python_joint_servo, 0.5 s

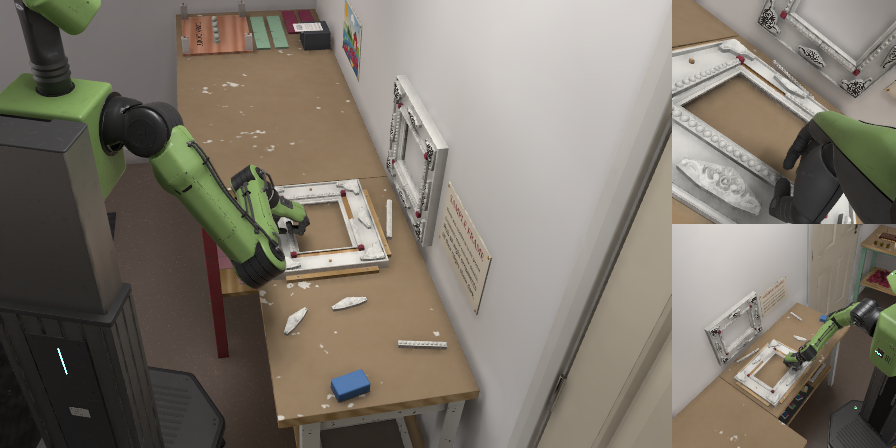R joints -23 41 124 -94 89, 318 -416 37, 0 1 -100, 35 -94 -1, 5, tips 18 32 106, 18 61 107, 7 43 73, -10 40 65. Torso joints 726. Base. Camera -963 -680 1171, 76 8 -64, 14 -99 3
arm.servo_j([-0.405, 0.723, 2.172, -1.640, 1.553])
arm.gripper.move(0.005)
arm.move_thumb(0.018, 0.032, 0.106)
arm.move_index(0.018, 0.061, 0.107)
arm.move_middle(0.007, 0.043, 0.073)
arm.move_ring(-0.010, 0.040, 0.065)
torso.move(0.726)
base.move(0.000, 0.000, 0.000)

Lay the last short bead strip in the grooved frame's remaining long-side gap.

arm.servo_j([-0.396, 0.725, 2.185, -1.672, 1.553])
arm.gripper.move(0.011)
arm.move_thumb(0.017, 0.028, 0.106)
arm.move_index(0.017, 0.065, 0.108)
arm.move_middle(0.007, 0.043, 0.074)
base.move(0.000, 0.000, -0.002)
